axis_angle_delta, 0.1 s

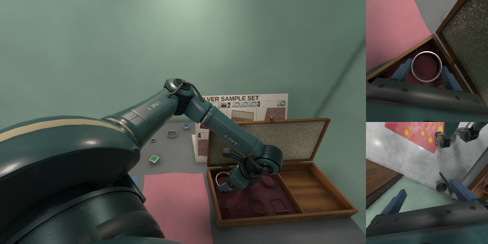R 276 -378 345, 0 0 -100, 0 100 0, 110. L 420 185 57, -5 41 -91, 99 10 -1, 73. Base. Head 47 37. Camera 88 64 569, 54 59 -60, 74 -68 0

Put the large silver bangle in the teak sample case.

right position: 0.0 0.0 0.0
left position: 0.0 0.0 -1.2; rotation: -0.88 -0.45 -0.15 0.1; gripper: 6.5
base: 0.0 0.0 0.0
head: -0.1 0.0
